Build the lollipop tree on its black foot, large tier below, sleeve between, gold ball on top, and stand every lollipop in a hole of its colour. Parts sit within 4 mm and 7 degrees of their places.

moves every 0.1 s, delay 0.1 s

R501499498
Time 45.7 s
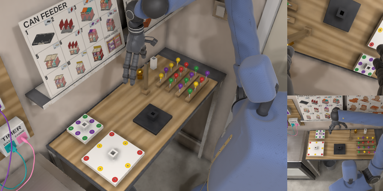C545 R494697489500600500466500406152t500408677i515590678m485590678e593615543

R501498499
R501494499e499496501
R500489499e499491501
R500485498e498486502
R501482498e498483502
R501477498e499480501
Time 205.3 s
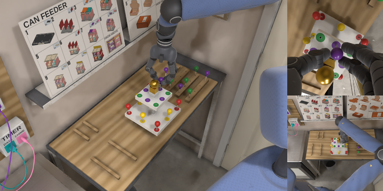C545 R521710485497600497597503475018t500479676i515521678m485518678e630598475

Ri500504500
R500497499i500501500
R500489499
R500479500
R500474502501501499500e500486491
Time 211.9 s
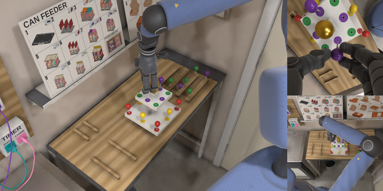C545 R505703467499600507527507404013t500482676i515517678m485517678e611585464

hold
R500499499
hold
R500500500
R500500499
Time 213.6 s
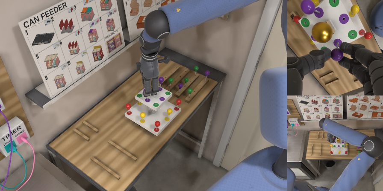C545 R506707467498599510527510404013t500482676i515517678m485517678e611587466

hold
hold
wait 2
R499499498
R499499497
hold
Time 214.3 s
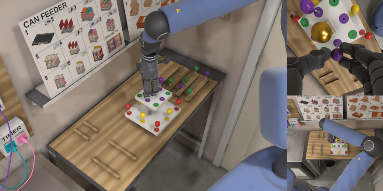C545 R506707466498599510527510404013t500482676i515517678m485517678e611587466

R499498498
hold
hold
R500505499t500506498i500495499m500495499
R500509499t500501500i500499500m500499500
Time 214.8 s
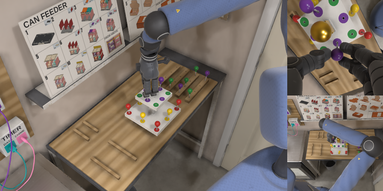C545 R506707466498599510527510404013t500482676i515517678m485518678e611587466

R499507499t500499500i500501500m500501500
R499502498t500497500i500503500m500503500
Rt500496499i500504499m500504499
Rt500494500i500506500m500506500
Ri500504500
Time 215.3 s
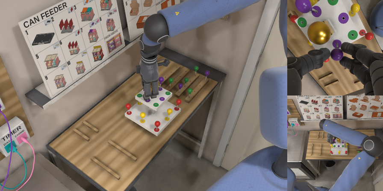C545 R506710466498599510527510404019t500479676i515521678m485521678e610589467

R499497499
R500489498e502494496
R501478498t500499500e506489492
R505468502500501500500e512486491
R510463510500502500500e519487492
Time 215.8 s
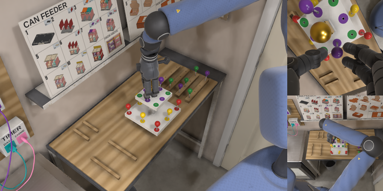C545 R506706466498599510527510404028t500474677i515524678m485525678e611586465

R520467523499504500500e527491496
R527476532499506500500e531497500
R532486538499508500500e532502503
R532496538499508500500e530507506
R530511536499508500500e526514511
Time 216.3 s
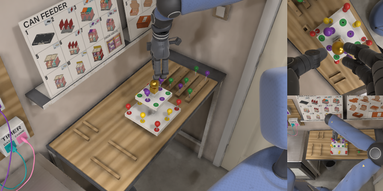C545 R518692479498600509518509402029t500474677i515524678m485525678e626582463

R527523532499508500500e522519514
R525532530500508500500
R524534528500507500500
R524536527499507500500
R524536527499507501500
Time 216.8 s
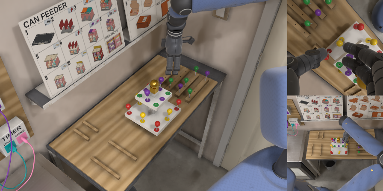C545 R533704497498600506504506400029t500474677i515524678m485525678e638591470

R524536527500507501500e517525514
R524536527500507501500e515524512
R523536526500507500500
R522537525500506500500
R515540519500504501500
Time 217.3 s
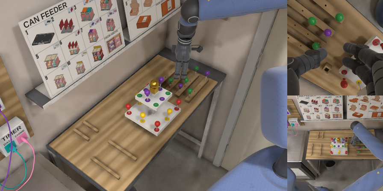C545 R547725512498600504491504400029t500474677i515524678m485525678e647605477

R508543511500503501500e502527513
R502538504
R498528500
R498521498
R499516499501500500500
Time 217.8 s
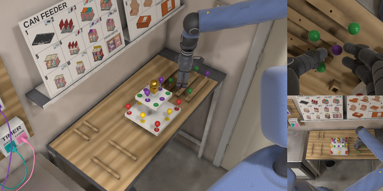C545 R551745519498600504486503401029t500474677i515524678m485525678e648617482

R500508499
R500502499
hold
hold
Rt500508500i500492500m500492500
R499498499t500502500i500499500m500499500
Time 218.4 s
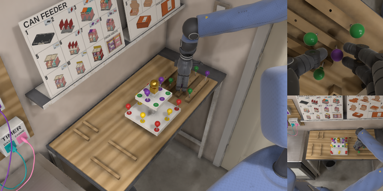C545 R551750519498600504486504401029t500474677i515524678m485525678e647620484

Rt500506498i500496499m500495499
R499498498t500505500i500495500m500495500
Rt500504500i500496500m500496500
Rt500498501i500501501m500496501
Rt500503499i500498499m500498499
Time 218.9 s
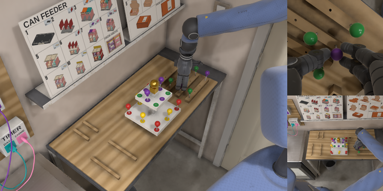C545 R551750519498600504486504401016t500480677i515519678m485519678e647620484

Rt500509496i500494497m500494497
Rt500510496
hold
R499493499i500494498m500494498
R499483499t500508497i500494499
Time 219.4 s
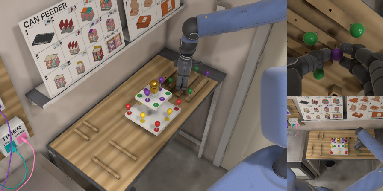C545 R551750519498600504486504401014t500481676i515518677m485518677e647620484

R500472499m500493498e502487494
R500463498e503481491
R497456495t500509497i500493498e502479490
R494452489e501478489
R489454480500501500500t500510496m500492497e498478489
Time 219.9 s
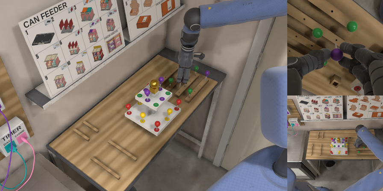C545 R551735518497600505486504401014t500481676i515518678m485518678e649611480

R484460470500502500500t500512496i500492497m500491497e495480490
R480465464500503500500i500491497e493482492
R480468461500503500500m500490497e491484492
R479469459499503500500t500512495e490484492
R479470459499502500500e489485492
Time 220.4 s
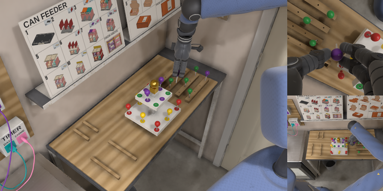C545 R542715503497600506483505402013t500482676i515518678m485518678e647599474

R478471459499503501500e489485492
R477475456499503501500
R476483455500503501500
R476494455
R479502461499502500500
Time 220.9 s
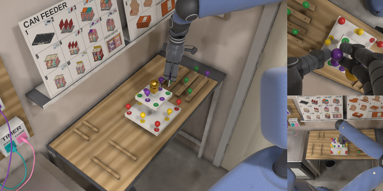C545 R530701481496600506477505403013t500482676i515518678m485518678e640591469

R485503471e486500501
R491502482499501501500e493500501
hold
hold
hold
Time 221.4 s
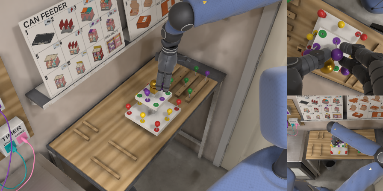C545 R523703468495600506475504403013t500482676i515518678m485518678e633589469

hold
R500502498500500499500
R501504497
R501506497
R500506498
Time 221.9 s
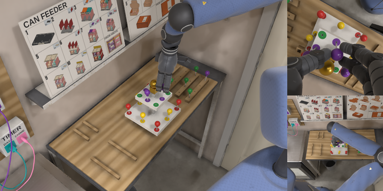C545 R524704468496600505475504403013t500482676i515518678m485518678e632590469

R500505499
R499504498
R499502498
hold
hold
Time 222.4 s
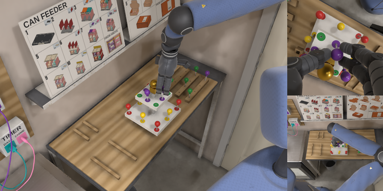C545 R524707468496600505475504403013t500482676i515518678m485518678e632592470

R500505498t500509496i500494498m500492497
R499510499t500503499i500498499m500497499
R499507499t500499500i500501500m500501500
R499501499t500498500i500502500m500502500
Rt500497500i500503500m500503500
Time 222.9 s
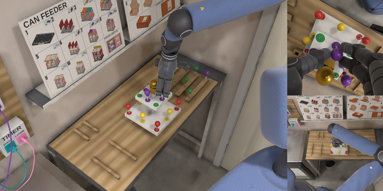C545 R524710468496600505475504403015t500481676i515518678m485518678e631594472

Rt500496500i500504500m500504500
Rt500495500i500505500m500505500
R499497499
R500489498
R501479498t500499500
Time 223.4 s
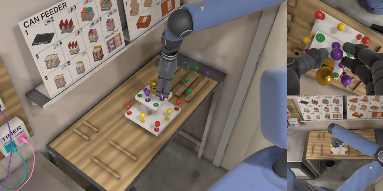C545 R524710468496600505475504403026t500475676i515524678m485524678e631593472

R503474500e508488491
R506476503500502500500e511490492
R513487512498507500500e518501499
R521500521496512501500e527513507
R527511529495515502500e534522511
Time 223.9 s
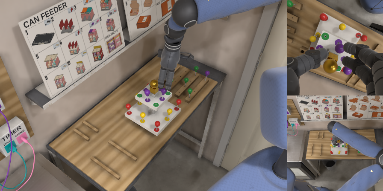C545 R527699470496600504471503404028t500474676i515525678m485525678e637589468

R529516531494517503500e537527512
R529522530494517503500e537530512
R527526527495517503500e535531511
R525531525495517503500e534534511
R525534524495518504500e535535509
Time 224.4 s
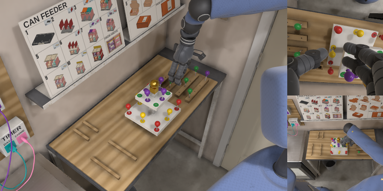C545 R542710486490599496444491418028t500474676i515525678m485525678e656602474

R524535524496518504500e536537508
R525535523496517504500e536538506
R524535523496517505500e537538503
R524534523497517506500e537537500
R524533523497517506500e536536498
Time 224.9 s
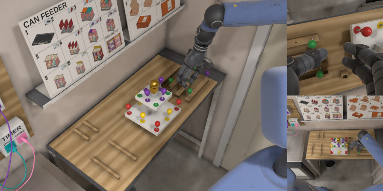C545 R556729500481598491422479441028t500474676i515525678m485525678e674621477

R522532521497516505500e534533497
R514528514499511504500
R505523507500506502500
R498519501500503501500
R495515499
